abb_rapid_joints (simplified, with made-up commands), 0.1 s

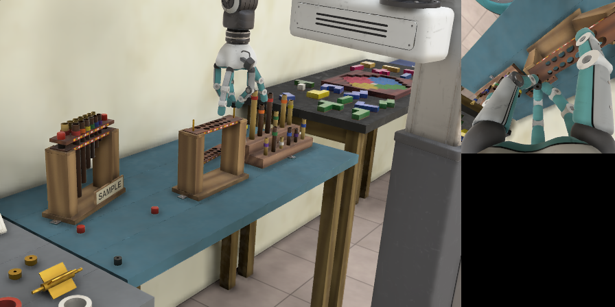R joints -3 49 112 0 19 -10, 522 22 819, 0 0 -100, 97 22 0, 11, tips 0 -13 146, 90 -29 145, 7 11 146, -9 11 146, -89 -29 145. Torso joints 770. Base. Camera -609 1001 1223, 71 -61 -34, -64 -77 5
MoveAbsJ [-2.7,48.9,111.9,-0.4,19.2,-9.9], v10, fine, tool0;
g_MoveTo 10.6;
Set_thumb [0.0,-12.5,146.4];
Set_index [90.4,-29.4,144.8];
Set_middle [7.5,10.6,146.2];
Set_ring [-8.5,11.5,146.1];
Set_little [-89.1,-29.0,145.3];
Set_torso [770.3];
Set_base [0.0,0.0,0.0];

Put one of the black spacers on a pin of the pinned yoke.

MoveAbsJ [-2.7,49.6,111.7,-0.4,18.7,-9.9], v30, fine, tool0;
g_MoveTo 0.0;
Set_thumb [0.0,-1.5,140.1];
Set_index [90.1,-29.2,145.0];
Set_middle [2.0,3.2,141.0];
Set_ring [-2.7,3.9,141.0];
Set_little [-88.8,-28.8,145.5];
Set_base [-0.1,-0.2,0.0];
